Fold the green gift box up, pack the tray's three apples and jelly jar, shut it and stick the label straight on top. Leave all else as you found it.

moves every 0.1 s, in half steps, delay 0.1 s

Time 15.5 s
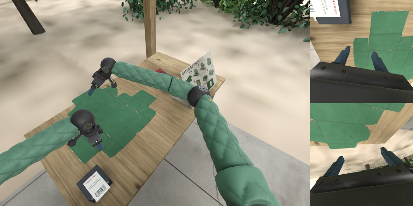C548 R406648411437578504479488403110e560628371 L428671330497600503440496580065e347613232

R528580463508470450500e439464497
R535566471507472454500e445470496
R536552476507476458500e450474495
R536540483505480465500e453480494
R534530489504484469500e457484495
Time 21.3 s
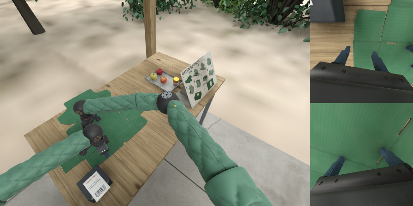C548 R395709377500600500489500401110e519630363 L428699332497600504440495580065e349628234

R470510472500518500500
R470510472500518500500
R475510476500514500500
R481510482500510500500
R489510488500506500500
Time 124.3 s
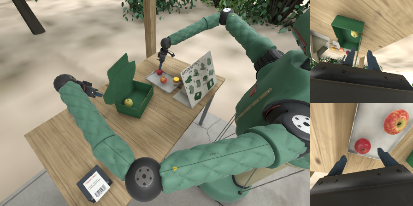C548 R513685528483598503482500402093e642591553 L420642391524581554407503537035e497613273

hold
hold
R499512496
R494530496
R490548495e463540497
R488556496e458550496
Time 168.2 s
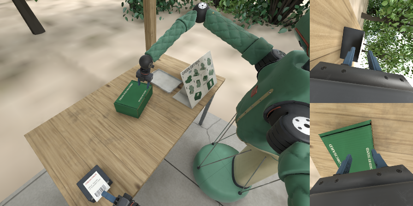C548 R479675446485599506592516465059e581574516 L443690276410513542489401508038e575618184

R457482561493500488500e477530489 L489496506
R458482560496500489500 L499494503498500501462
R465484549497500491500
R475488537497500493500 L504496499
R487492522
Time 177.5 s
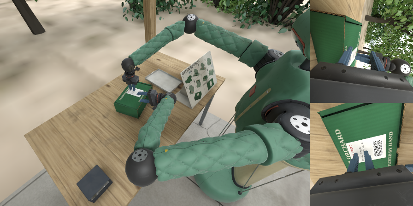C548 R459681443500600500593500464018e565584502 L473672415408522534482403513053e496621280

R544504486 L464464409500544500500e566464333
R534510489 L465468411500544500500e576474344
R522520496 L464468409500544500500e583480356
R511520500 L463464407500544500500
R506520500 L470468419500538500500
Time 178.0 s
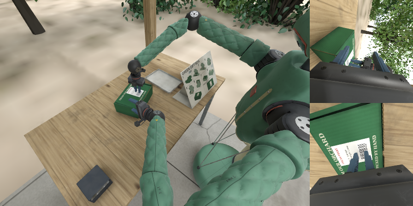C548 R469683440500600500593500464018e568582506 L463663390430521568489402519070e515610234

R503514501 L479476439498530501500
R501508502 L489486470497516499500
hold
L500498504500502500500
R503508501
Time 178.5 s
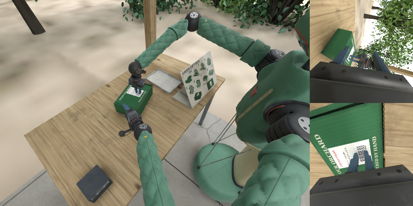C548 R469685439500600500593501464018e568584506 L458658376446522581493403522070e528609217

hold
hold
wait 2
L503496503
L504494505
L502494506
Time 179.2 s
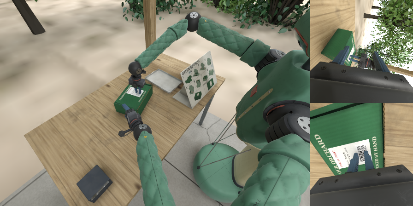C548 R469685439500600500593500464018e568584506 L458659376446522582493403521070e528609217

L501496504
hold
hold
R503490501
R503470501
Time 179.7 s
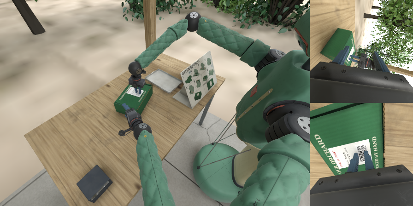C548 R469685439500600500593500464018e568584506 L458659377446522582493403521070e527609218

R505444502e500486496
R514426508500500500540e508472499
R537418520500500500540e529466519
R560422535500500500540e546466536
R576430549500500500540e559472549
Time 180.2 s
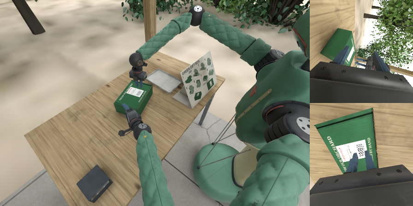C548 R472672442500600500593500464021e573576509 L457659376447522582493403521070e528609217

R582436553500500500526e566474552
R584438554e570476551
R583440552e571480548
R572450544e561486539
R555462533e544492526
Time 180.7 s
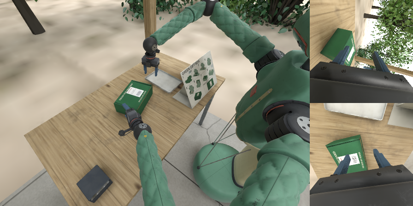C548 R496653456499600500593501464069e596566525 L458659377446522582493403521070e528609217

R530478519499500498500
R511492507
hold
hold
hold
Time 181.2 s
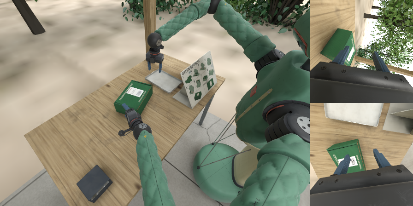C548 R501649459500600500593500464069e603564529 L457659377447522582493403521070e528610217

hold
hold
hold
hold
hold
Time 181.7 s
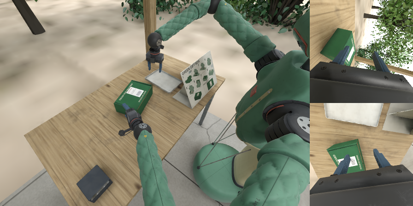C548 R501649459500600500593500464069e603564529 L458658377446522582493403521070e528609217

hold
hold
hold
hold
hold
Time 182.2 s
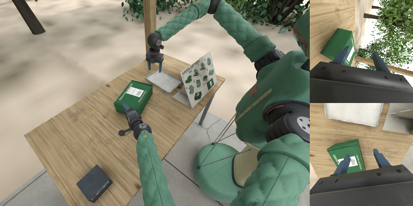C548 R501649459500600500593500464069e603564529 L458659377446522582493403521070e528609217

done
